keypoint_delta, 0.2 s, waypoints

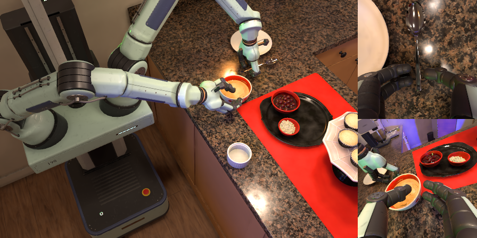R 169 1032 843, 73 55 41, 24 35 -90, 26, tips 0 -26 176, 15 23 178, -15 23 178. L 274 1133 1082, 13 99 5, 33 1 -94, 24, tips 0 24 158, 15 -22 160, -15 -22 159. Camera 2047, -4 81 58, 100 4 0

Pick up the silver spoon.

R500500500502502496500499504t500500500i500500500m500500500 L500502500502499495499500504t500500500i500500500m500499501
